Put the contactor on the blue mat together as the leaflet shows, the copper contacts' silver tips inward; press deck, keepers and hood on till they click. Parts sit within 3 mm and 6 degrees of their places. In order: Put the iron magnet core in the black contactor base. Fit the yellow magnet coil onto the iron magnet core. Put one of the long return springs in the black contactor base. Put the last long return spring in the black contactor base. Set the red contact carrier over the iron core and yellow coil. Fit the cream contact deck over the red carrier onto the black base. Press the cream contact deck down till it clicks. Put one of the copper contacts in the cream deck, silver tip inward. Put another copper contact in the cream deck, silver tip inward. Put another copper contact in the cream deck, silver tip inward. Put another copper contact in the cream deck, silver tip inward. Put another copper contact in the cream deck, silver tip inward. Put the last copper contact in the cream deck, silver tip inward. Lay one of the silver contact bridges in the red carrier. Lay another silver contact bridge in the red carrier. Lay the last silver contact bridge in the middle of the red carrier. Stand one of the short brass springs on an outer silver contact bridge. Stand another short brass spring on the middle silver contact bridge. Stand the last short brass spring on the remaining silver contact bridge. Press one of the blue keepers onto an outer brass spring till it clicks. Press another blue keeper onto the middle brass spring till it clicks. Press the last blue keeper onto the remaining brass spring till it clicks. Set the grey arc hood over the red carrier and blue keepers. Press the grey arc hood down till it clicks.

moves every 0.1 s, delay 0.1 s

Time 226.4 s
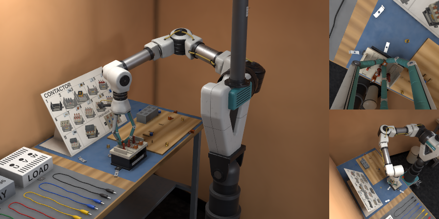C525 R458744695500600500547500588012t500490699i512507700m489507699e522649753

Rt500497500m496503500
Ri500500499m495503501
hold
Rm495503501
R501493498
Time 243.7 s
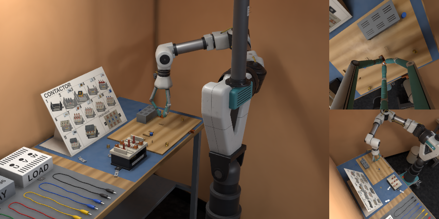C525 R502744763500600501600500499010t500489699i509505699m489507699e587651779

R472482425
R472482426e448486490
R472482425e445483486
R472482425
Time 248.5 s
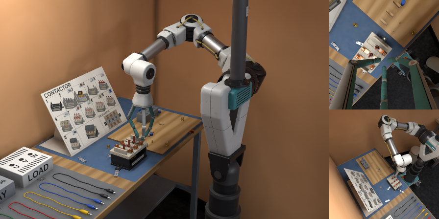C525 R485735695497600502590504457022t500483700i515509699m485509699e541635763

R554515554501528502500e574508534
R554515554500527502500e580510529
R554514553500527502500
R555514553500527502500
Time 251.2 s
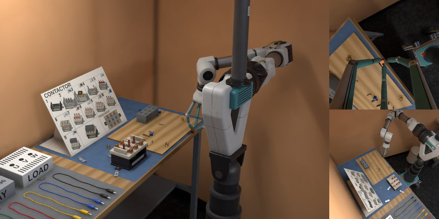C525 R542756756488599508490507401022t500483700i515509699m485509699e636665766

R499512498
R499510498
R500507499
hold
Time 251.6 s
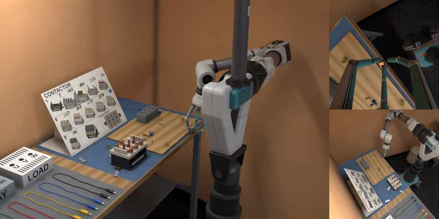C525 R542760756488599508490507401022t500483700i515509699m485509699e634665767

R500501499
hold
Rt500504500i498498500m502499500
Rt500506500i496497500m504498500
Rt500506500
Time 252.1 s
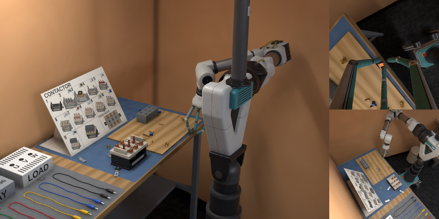C525 R542761756488599508490507401020t500484700i514508699m485508699e633665767

Rt500504500i496498500m504498500
Rt500502499i498499499m502499499
Rt500506497i494497497m507495497
Rt500507497i493496497m508494496
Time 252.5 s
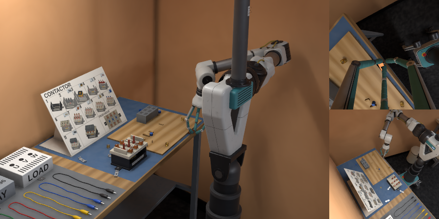C525 R542761756488599508490507401011t500489700i509505699m488508700e633665767

hold
Rm507493497
Rm506492498
hold
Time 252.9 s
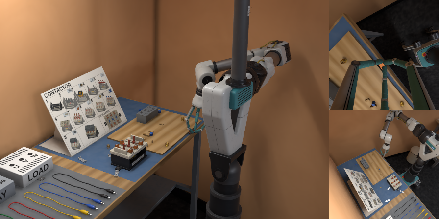C525 R542761756488599508490507401005t500490699i504502697m490508699e633665767

hold
R499493499
R497487500
R493486502
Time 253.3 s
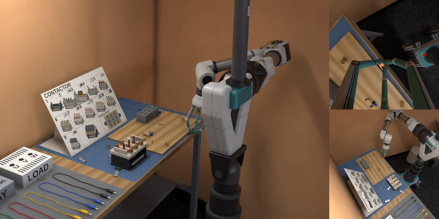C525 R542761756488599508490507401005t500490699i504502697m490508699e633665767

R489488504499500498500i498500500m506491497
R487487504491502492500
R484484500482505484500
R474484492475507478500
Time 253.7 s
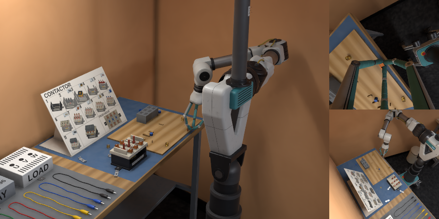C525 R539757757491599505489505401005t500490699i503502697m489507699e629663769

R461487482471508474500
R449492472470508472500
R442496466470508470500
R445499466471508470500
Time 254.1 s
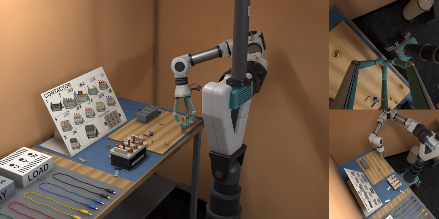C525 R530753751519595474478479405005t500490699i503502697m489507699e600656778

R451503470472507469500
R464510479472507469500t500505499i499500499m506491497
R476516487474506470500
R487514493482504479500
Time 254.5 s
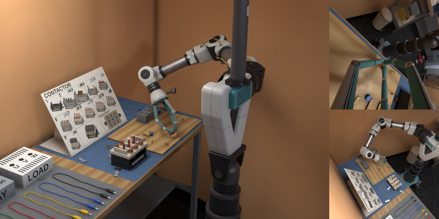C525 R515752739547568444459461418005t500490699i503502697m489507699e563666776

R495507496491502490500
hold
hold
hold
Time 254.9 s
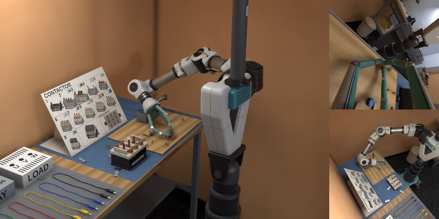C525 R512754737556548432448457426005t500489700i502502696m489506699e550677771

hold
R500502499
R500505499
R500506499
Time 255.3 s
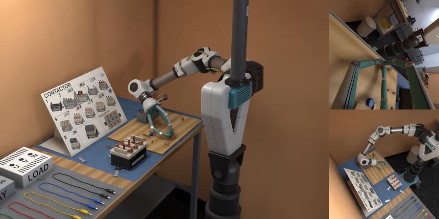C525 R512754737556548432448457426005t500489700i502502696m489506699e550677771

R500505499t500505498i500499500m505494497
R501502499500500500500t500502499i500499500m502498499
Rt500499500i501500500m499500500
Rt500499500i501501500m499500500
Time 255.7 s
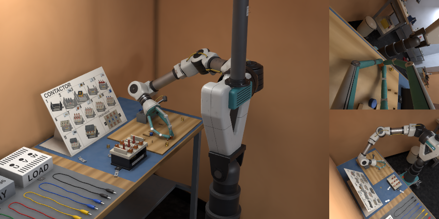C525 R512756737556548432448457426006t500489699i502502696m489507699e550678771

Rt500498500i502502500m498501500
Rt500498500i503502500m498501500
Rt500494500i507504501m495503500
Ri509505502m496502500
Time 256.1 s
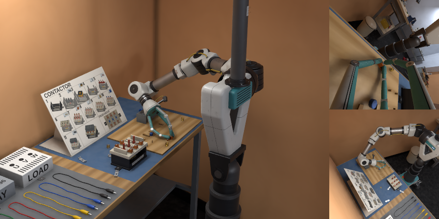C525 R512757737556548432448456426011t500486700i504504696m487508699e550678771

Ri508504502m498501500
Ri506502502
Ri503501501
Ri502501501
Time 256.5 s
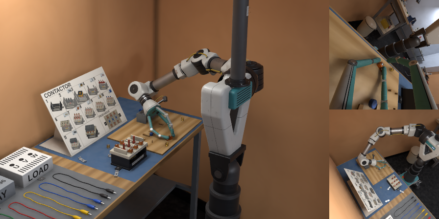C525 R512757737556548432448456426024t500481700i515508699m483510699e550678771

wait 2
R501495498506500505500
R501492497512500510500
R502488497517498517500
R503488495518494523500
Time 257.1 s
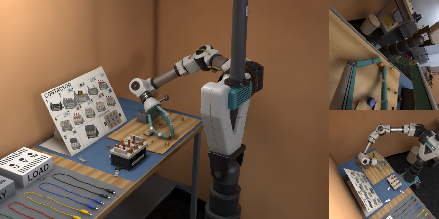C525 R512756737551560438453460422025t500481700i516509699m483510699e556672774

R503488495516484532500
R503488494513474538500e545466510
R503490493512466539500
R504492493514462538500
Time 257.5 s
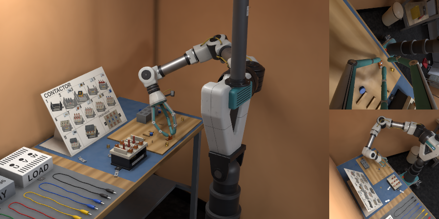C525 R512754737536583458484461409025t500481700i516509699m483510699e567662777

R504494493516460534500
R504495493517461530500
R504496493517464524500
R503497494516469519500
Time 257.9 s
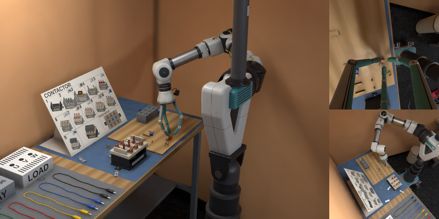C525 R512754737512598486538482409025t500481700i516509699m483510699e580655779

R501498496512479512500
hold
R500499498
hold
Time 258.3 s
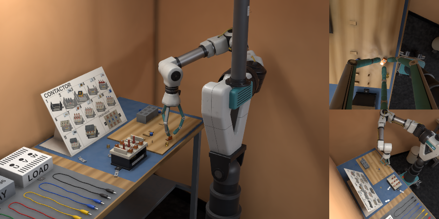C525 R512754737499600500560500420025t500481700i516509699m483510699e585653779

hold
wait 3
R501500499
hold
hold
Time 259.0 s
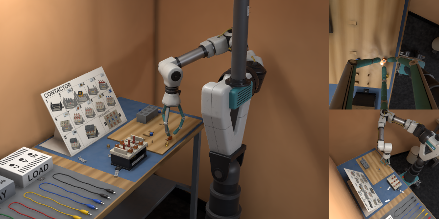C525 R512754737500600500560500420025t500481700i516509699m483510699e585653779

hold
R500506498500499500500
R500513498
R500514498500498499500
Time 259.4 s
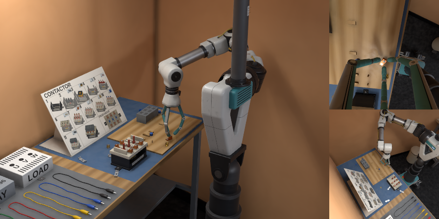C525 R512755737500600500560500420025t500481700i516509699m483510699e585653779

R500510499
hold
hold
hold
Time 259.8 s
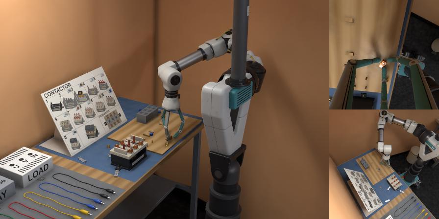C525 R512759737501600500561499421025t500481700i516509699m483510699e583655779

Rt500503500i498499500m502499500
Rt500505500i496498500m504498500
Rt500505500i496498500m504498500
Rt500505500i496498500m504498500
Rt500505500i496497500m504498500
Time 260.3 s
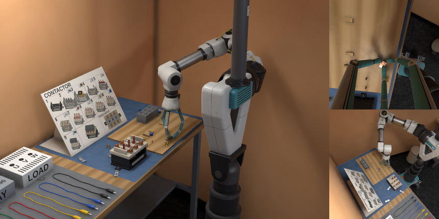C525 R512759737501600500561500421016t500486700i512507699m487508699e583655779

Rt500505500i496497500m504498500
Rt500502499i498499499m502499499
Rt500505498i493496497m507496497
Rt500505497i492496496m508495496
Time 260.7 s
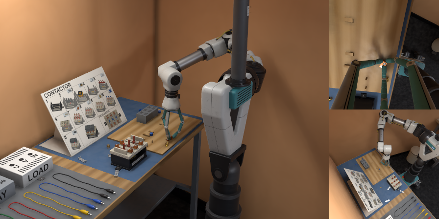C525 R512759737501600500561500421012t500489700i511506700m488507700e583655779

Rt500506498i491496497m508495497
hold
hold
R497491497500489500500m509496497e501494500
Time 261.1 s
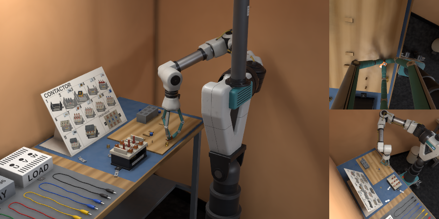C525 R512759737501600500561500421009t500491699i510506699m489506699e583655779

R493482494500477500500e496489499
R482474487500466501500
R472471479501461500500
R461471471501459500500
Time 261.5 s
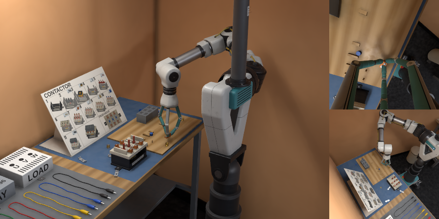C525 R509753735500600500580500440009t500491699i510506699m489506699e581652779

R453470466501459500500
R450471464500459500500e446485487
R449470464500459500500t500504499i491496497m509497498e445486483
R449470464500458500500e448486481
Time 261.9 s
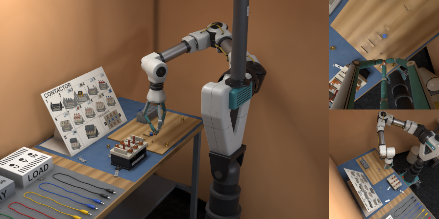C525 R493743724500600501599500484009t500491699i510506699m489506699e563647775

R449470464500458500500
R452473465500458500500
R454475467500459501500
R461482471500459501500
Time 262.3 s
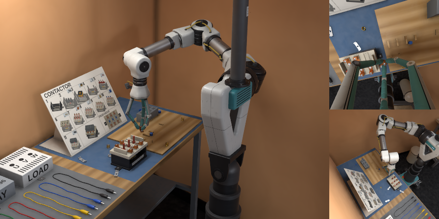C525 R474733711501600501592499539009t500491699i510506699m489506700e541642765

R468491475500459501500
R476506482500458500500
R483518487500460500500e481515491
R490527493500469500500m510497497e489516496
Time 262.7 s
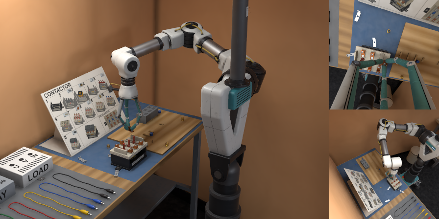C525 R465732705500600501568499573009t500491699i510506699m489506700e533644761

R496528496500481501500
R499520498500491501500
hold
hold
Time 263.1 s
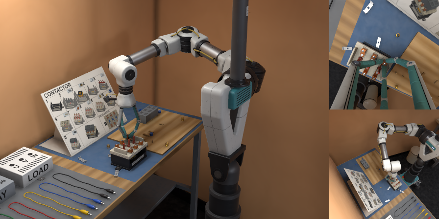C525 R463741703500600501549500587009t500491699i510506699m490507700e529649759

hold
Rt500503499i491497497
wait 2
R501500498500501499500
R501501498499502499500
R501503498
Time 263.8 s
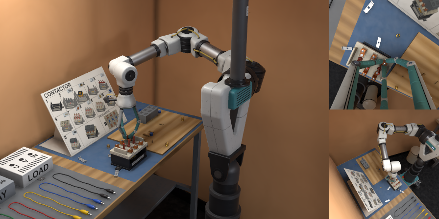C525 R463741703500600501549500587010t500491699i510506699m490507700e529649759

R500504499500501500500
R500505499
R500504498
hold
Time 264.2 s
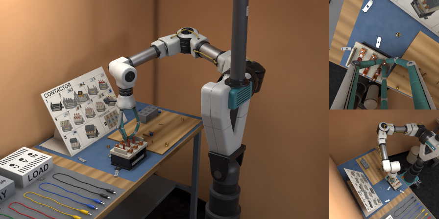C525 R464743703500600500551500586010t500491699i510506699m490507700e529650759

hold
Ri490498497m509497496
hold
hold
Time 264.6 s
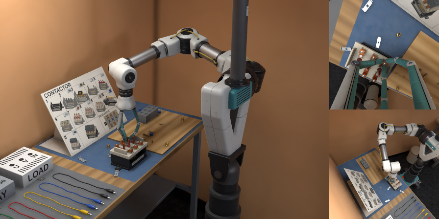C525 R464743703500600500551500586009t500491699i510506699m490506699e529650759

Rt500501500i495499499m505498499
Rt500499500i500499500m500500501
Ri501500500m499500500
Rt500498500i502501500m499501500
R500500499t500498500m498501500
Rt500497500i502502500m497502500
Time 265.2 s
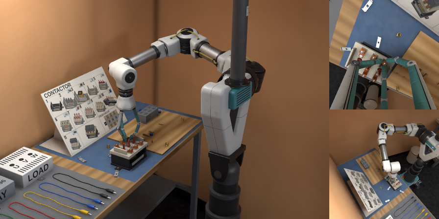C525 R464743703500600500551500586014t500488699i512507700m488507699e529650759

Ri501501500
hold
R501493499t500495500i503502500m494503501
R501481499m493503501
R497472497500504500500t500496500m496502500
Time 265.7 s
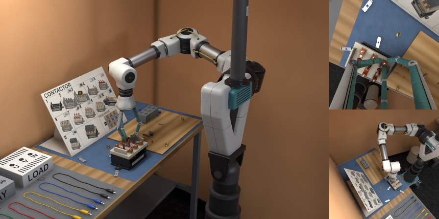C525 R464743703500600500551500586023t500483699i515509700m484510700e529650759

R492469495500511500500m501500500
R481478491500517500500m502499500
R468492486500521500500
R455509481500522500500m501499500
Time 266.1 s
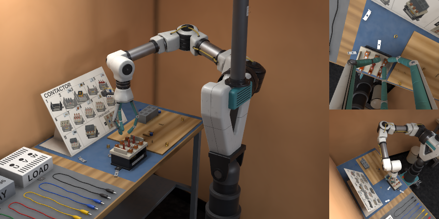C525 R460734702500600500561500579026t500481699i516510700m483510700e528646758

R444521476500522500500
R437529474501522500500
R434531473501522501500
R436533474501522501500
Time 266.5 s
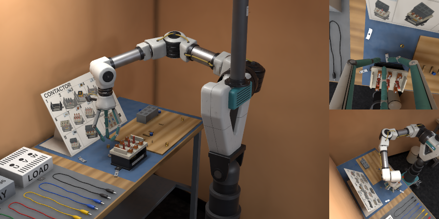C525 R441741694502600500580499560025t500481699i516510700m483510700e514651746

R443533476500522502500
R455533481500522502500
R471531487501522502500
R485524493501518502500
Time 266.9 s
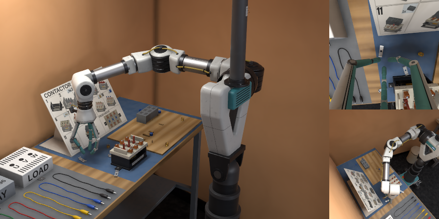C525 R423753687501600499593499538025t500481699i516510700m483510700e501661728

R494514497
R498505499500505501500
hold
hold
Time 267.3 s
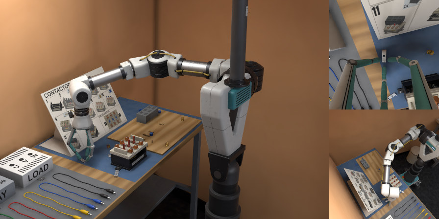C525 R420758686500600500597500525025t500481699i516510700m483510700e499665723

hold
R501505499
R502511498
R502512498
R501509498
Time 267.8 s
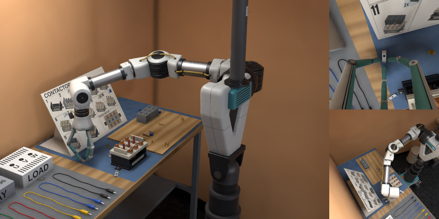C525 R420759686500600500597500525025t500481699i516510700m483510700e499666723

hold
hold
hold
Rt500504500i495497500m505497500
hold
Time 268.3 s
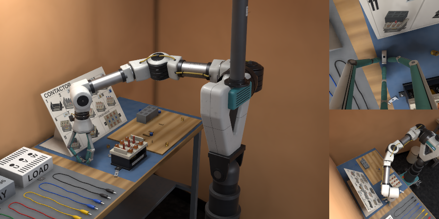C525 R420762685500600500597500525025t500481699i516510700m483510700e499668723

Rt500504500i495497500m505497500
Rt500504500i495497500m505497500
Rt500504500i495497500m505497500
Rt500504500i495497500m505497500
